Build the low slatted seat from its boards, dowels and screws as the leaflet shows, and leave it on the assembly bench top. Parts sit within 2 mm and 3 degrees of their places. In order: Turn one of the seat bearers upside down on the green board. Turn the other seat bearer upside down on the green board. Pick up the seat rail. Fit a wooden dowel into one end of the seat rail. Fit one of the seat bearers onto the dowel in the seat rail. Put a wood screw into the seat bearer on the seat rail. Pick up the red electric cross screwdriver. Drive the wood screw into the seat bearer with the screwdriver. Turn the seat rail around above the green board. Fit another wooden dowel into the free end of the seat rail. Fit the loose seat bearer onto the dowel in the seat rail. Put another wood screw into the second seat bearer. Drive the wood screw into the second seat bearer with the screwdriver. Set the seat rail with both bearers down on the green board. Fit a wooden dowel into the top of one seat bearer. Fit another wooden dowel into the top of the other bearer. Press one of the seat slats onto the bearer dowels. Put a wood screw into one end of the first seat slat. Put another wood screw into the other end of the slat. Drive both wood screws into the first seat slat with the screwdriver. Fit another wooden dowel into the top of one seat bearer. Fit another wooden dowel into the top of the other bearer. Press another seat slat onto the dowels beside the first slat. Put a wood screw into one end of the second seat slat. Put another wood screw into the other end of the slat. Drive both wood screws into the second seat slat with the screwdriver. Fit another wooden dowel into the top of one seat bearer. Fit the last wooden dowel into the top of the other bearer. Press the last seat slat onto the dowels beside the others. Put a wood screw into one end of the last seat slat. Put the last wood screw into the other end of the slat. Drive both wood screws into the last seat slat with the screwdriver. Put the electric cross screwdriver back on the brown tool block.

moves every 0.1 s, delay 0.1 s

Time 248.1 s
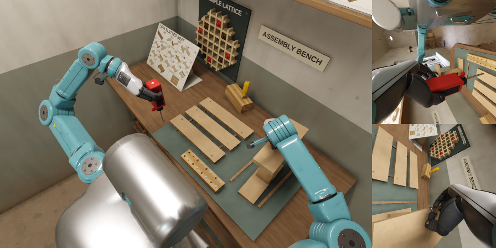C550 R578661363534594496510500600006t518532606i518562608m506543574e586635276 L471625391568561541449500586036t517479624i523428626m507428625e380643381

hold
hold
hold
hold
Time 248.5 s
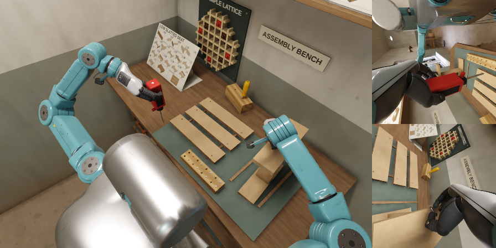C550 R578661363534594496510500600006t517532606i518562608m506543574e586635276 L471625391568561541449500586036t517479624i523428626m507428625e380643381

Rt501500500
hold
R500501500501500500500
R500502500504499500500
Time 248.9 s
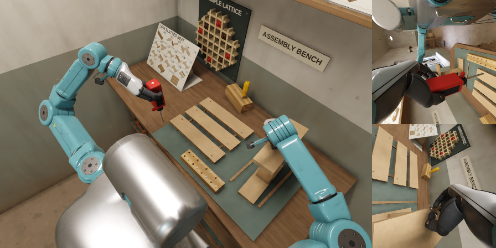C550 R578661363534594497510500600006t518532606i518562608m506543574e586636276 L471625391568561541449500586036t517479624i523428626m507428625e380643381

R500502500506498500500
R500502499505498500500
hold
hold
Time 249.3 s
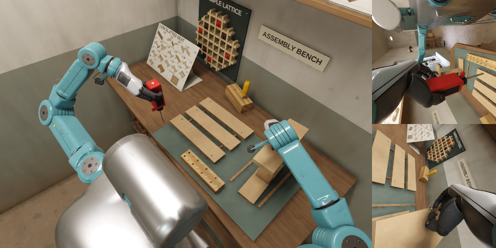C550 R578661363534594503508494600006t518532606i518562608m506543574e587637274 L471625391568561541449500586036t517479624i523428626m507428625e380643381

hold
hold
hold
hold
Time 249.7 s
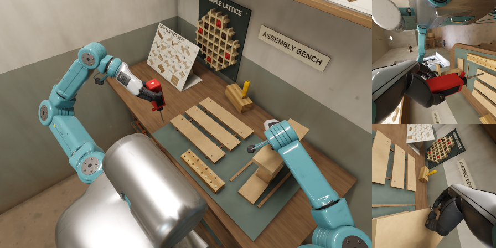C550 R578661363534594504508493600005t518532606i518562608m506543574e587637273 L471625391568561541449500586036t517479624i523428626m507428625e380643381

hold
hold
Rt500502501i500496500
Rt500504501i501495500
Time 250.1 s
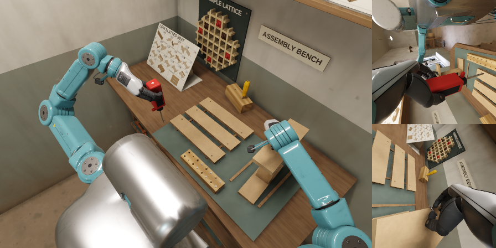C550 R578661363534594504508494600005t518532606i518562608m506543574e587637273 L471625391568561541449500586036t517479624i523428626m507428625e380643381

Ri501495500
Ri501495500
Ri500495500
R501503500t500502500i500495499
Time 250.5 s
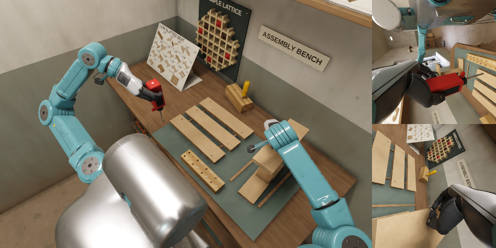C550 R577660363534594504507493599000t517536606i519557608m506543574e587637273 L470625391568561541449500586036t517479624i523428626m507428625e380643381

Rt500502500i500494499
Rt501503500
hold
Rt500501500i500500501
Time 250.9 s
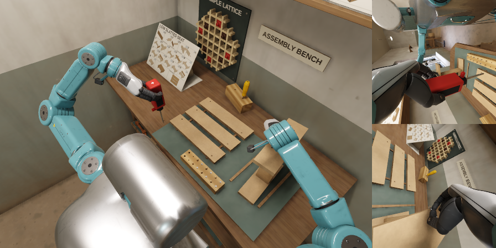C550 R577660363534594504508493599000t517538606i519553608m506543574e587637274 L470625391568561541449500586036t517479624i523428626m507428625e380643381

Ri500498499
Rt501502498i501496498m500500497
hold
Rm500500497
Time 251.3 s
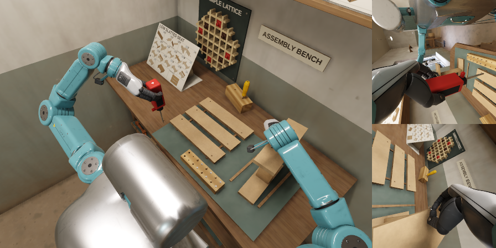C550 R577661363534594504508493599000t517538606i519553607m506543572e587637274 L471625391568561541449500586036t517479624i523428626m507428625e380643381

Rm500500497
Rm500500497
hold
Rm500500497
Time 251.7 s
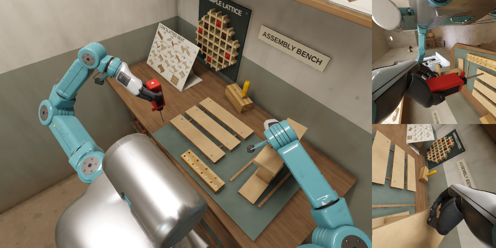C550 R578661363534594504508493599000t518538606i519553607m506543568e587637274 L470625391568561541449500586036t517479624i523428626m507428625e380643381

hold
hold
Rm500501498
hold
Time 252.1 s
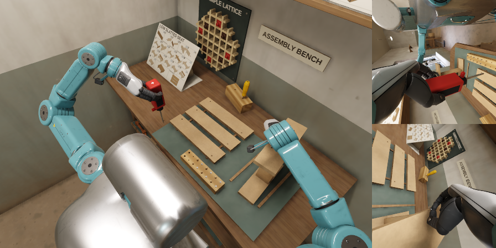C550 R577661363534594504508493599000t518538606i519553607m506543566e587637274 L470625391568561541449500586036t517479624i523428626m507428625e380643381

hold
hold
hold
hold
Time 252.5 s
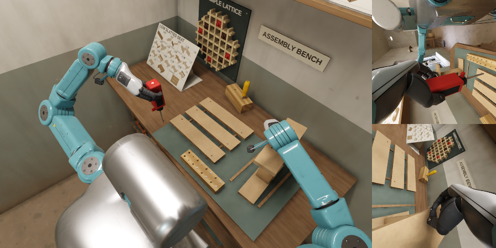C550 R577661363534594504508493599000t518538606i519553607m506544565e587637274 L470625391568561541449500586036t517479624i523428626m507428625e380643381

hold
hold
hold
hold
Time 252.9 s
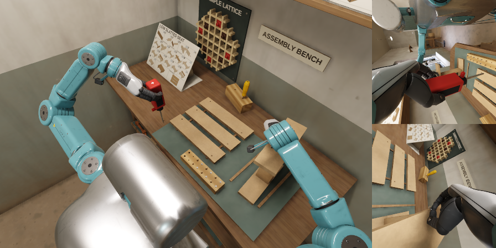C550 R577661363534594504507493599000t518538606i519552607m506544565e587637274 L470625391568561541449500586036t517479624i523428626m507428625e380643381

hold
hold
hold
hold
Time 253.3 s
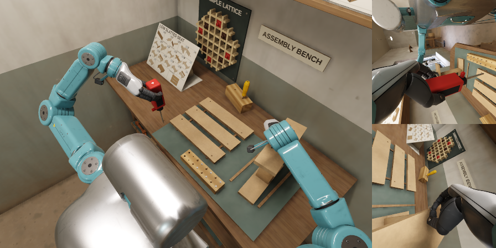C550 R577661363534594504507493599000t518538606i519552607m506544565e587637274 L470625391568561541449500586036t517479624i523428626m507428625e380643381

hold
hold
hold
hold
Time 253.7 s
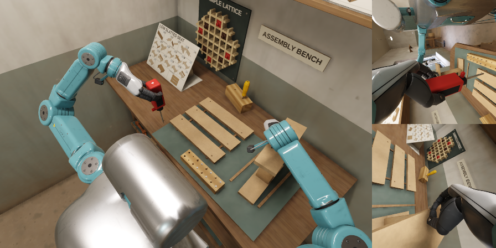C550 R577661363534594504507493599000t518538606i519552607m506544565e587637274 L470625391568561541449500586036t517479624i523428626m507428625e380643381

R501501499
R501499499
R501498499
R501496500
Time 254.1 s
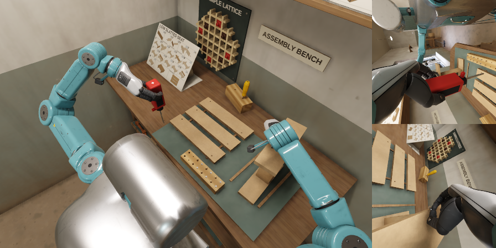C550 R578660363534594503508494600000t518538606i519552607m506544565e587637274 L471625391568561540449500586036t517479624i523428626m507428625e380643381

R500494500
R500494500i500498499
Rt501502499i500499499m500500501
R500499500m500500502
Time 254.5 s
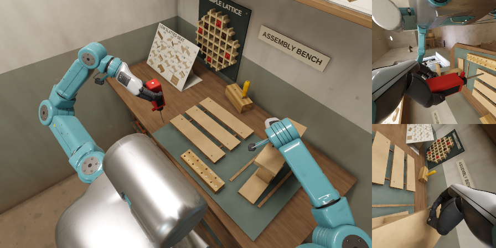C550 R578658363534594503508494600000t518538606i519552608m506544565e587636274 L471625391568561541449500586036t517479624i523428626m507428625e380643381

Rm500500503
Rt500502500
hold
hold
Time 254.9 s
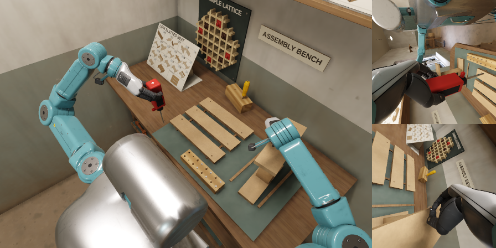C550 R578658363534594503508494600000t518538606i519552607m506544567e587636274 L471625391568561541449500586036t517479624i523428626m507428625e380643381

hold
R500492500500500501500
R501485500501501504500
R502484500501502510500
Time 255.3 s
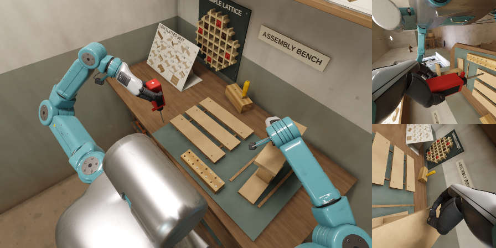C550 R578656363533594504508494599000t518538606i519552607m506544567e587636274 L471625391568561541449500586036t517479624i523428626m507428625e380643381

R503489500502502514500
R504494500502503517500
R505496500502503518500
R504496500502503518500
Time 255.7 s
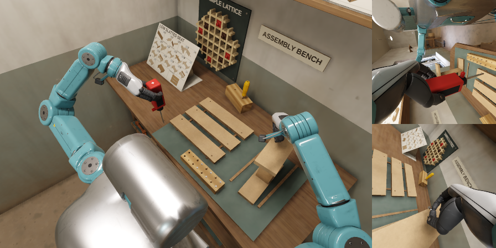C550 R578652363513599505513493599000t518538606i519552607m506544567e587636274 L471625391568561541449500586036t517479624i523428626m507428625e380643381

R503497500502503518500
R504498500502503518500
R504499500502503517500
R504498500502503517500
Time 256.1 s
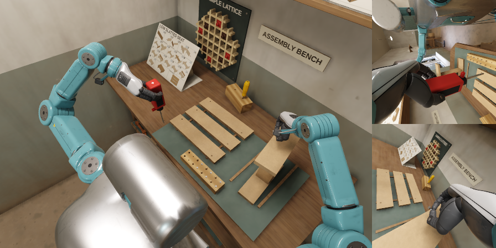C550 R579651364487599508519495598000t518538606i519552607m506544567e588639273 L471625391568561541449500586036t517479624i523428626m507428625e380643381

R504498501502503518500
R504498501502503518500
R504499500502503518500e502506497
R504499500502503518500
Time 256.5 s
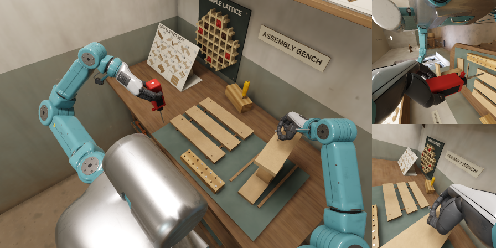C550 R579650364463592511524497597000t518538606i519552607m506544567e588642273 L471625391568561541449500586036t517479624i523428626m507428625e380643381

R504499500502503518500
R503500500502503518500
R503500500502503517500
R503501500502503517500
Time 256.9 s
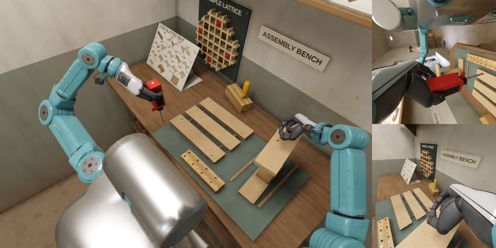C550 R580649364441579516528502596000t518538606i519552607m506544567e589646271 L471625391568561540449500586036t517479624i523428626m507428625e380643381

R503500500502503518500
R502501500502503518500
R502502500501503518500
R502502500501503518500
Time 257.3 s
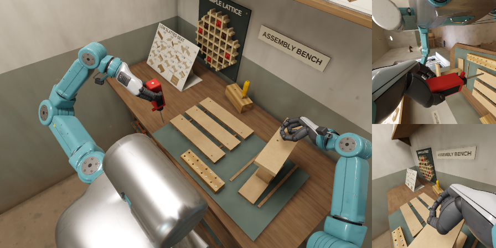C550 R580649365424561521531507595000t518538606i519552607m506544567e589651271 L471625391568561540449500586036t517479624i523428626m507428625e380643381

R502502500502503518500
R502504500502503516500
R502505500502502514500
R501508500501501509500
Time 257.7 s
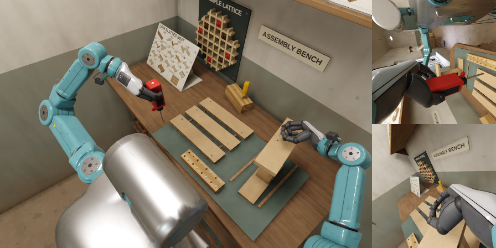C550 R581649365412540525533513594000t518538606i519552607m506544567e589658270 L471625391568561540449500586036t517479624i523428626m507428625e380643381

R500510500501501505500
R500508500
hold
hold
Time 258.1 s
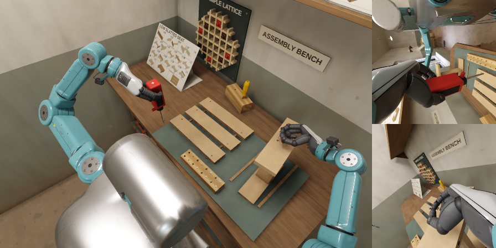C550 R581652365410534527533514593000t518538606i519552607m506544567e589662269 L471625391568561541449500586036t517479624i523428626m507428625e380643381

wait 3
Rt500502498i500499500
hold
hold
R501502498500500499500
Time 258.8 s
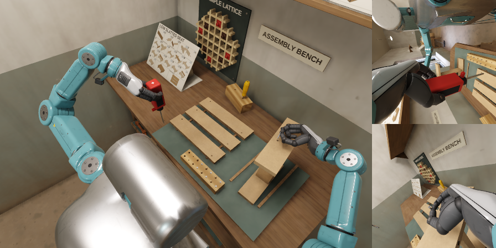C550 R581652365410534527533514593000t518538606i519553608m506544567e589662269 L471625391568561541449500586036t517479624i523428626m507428625e380643381

R502504497501500498500
R503505498
R502504499
hold
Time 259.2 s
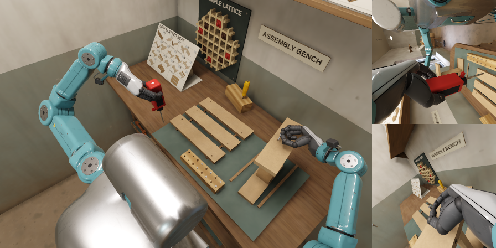C550 R582654364411536527533512593000t518539605i519553608m506544567e589663268 L471625391568561541449500586036t517479624i523428626m507428625e380643381

hold
hold
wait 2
R499500500504500499500
R499500500508500498500
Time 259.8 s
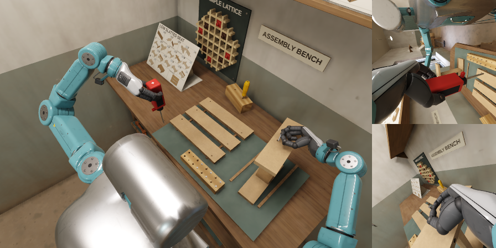C550 R582654364411535527533512594000t518539605i519553608m506544567e589663268 L471625391568561541449500586036t517479624i523428626m507428625e380643381

R500500499511500498500
R500500499511500498500
R499501499509500498500
R499501500507500499500
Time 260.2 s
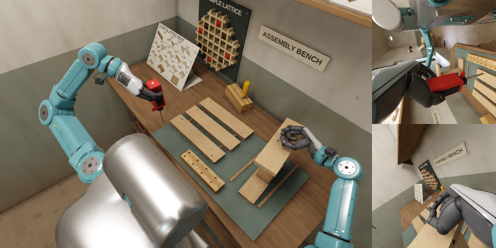C550 R582654364412534532534497594000t518539605i519553608m506544567e588668266 L471625391568561540449500586036t517479624i523428626m507428625e380643381

R500500500505500499500
R500500500502500500500
hold
Rt500501500i501497499
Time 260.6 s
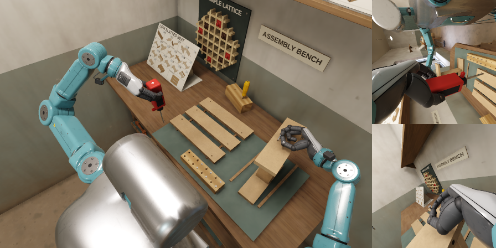C550 R582654364412533535534491594000t518539605i519553608m506544567e588670265 L471625391568561541449500586036t517479624i523428626m507428625e380643381

hold
hold
hold
R500501500
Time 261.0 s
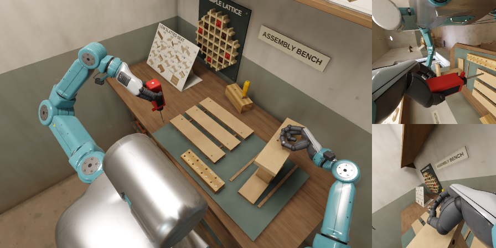C550 R582654364412533534534492594000t518538606i520552608m506544568e588670265 L471625391568561541449500586036t517479624i523428626m507428625e380643381

R500502500
R500503500
R500503500
R500503500
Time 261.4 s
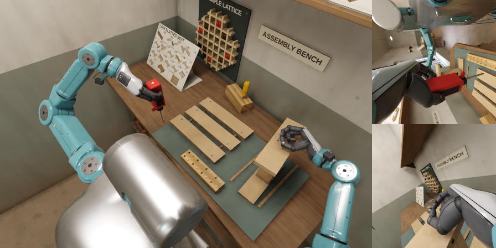C550 R582655364412533534534492594000t518538606i520552608m506544568e588671265 L471625391568561541449500586036t517479624i523428626m507428625e380643381

R500504500
R500504500
R500504500e501498498
hold
